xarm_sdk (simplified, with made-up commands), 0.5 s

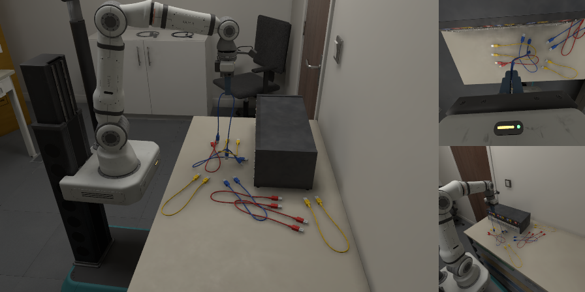R 476 125 268, 0 1 -100, 8 -100 -1, 3. Base. Camera 629 -1067 745, -13 85 -51, 99 15 -1
arm.set_servo_cartesian([475.6, 125.1, 268.1, -179.6, -0.3, 4.3])
arm.set_gripper_position(25)
base.move(0.0, 0.0, 0.0)

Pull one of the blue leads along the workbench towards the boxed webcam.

arm.set_servo_cartesian([483.3, 91.4, 239.7, -179.5, -0.2, 4.3])
arm.set_gripper_position(0)
